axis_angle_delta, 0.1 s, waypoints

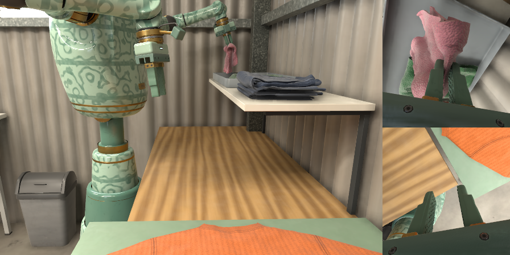R 343 -351 1147, 14 -1 -99, -4 -100 1, 32. L 415 638 1302, 34 8 -94, 85 40 34, 9. Base. Camera 606 -1060 1229, -23 94 -23, 97 24 0

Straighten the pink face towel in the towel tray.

right position: 0.0 0.0 0.1; rotation: 0.98 -0.10 0.18 0.6
left position: -1.2 -0.4 0.3; rotation: -0.35 -0.07 0.94 13.0; gripper: 0.5
base: 0.0 0.0 0.0
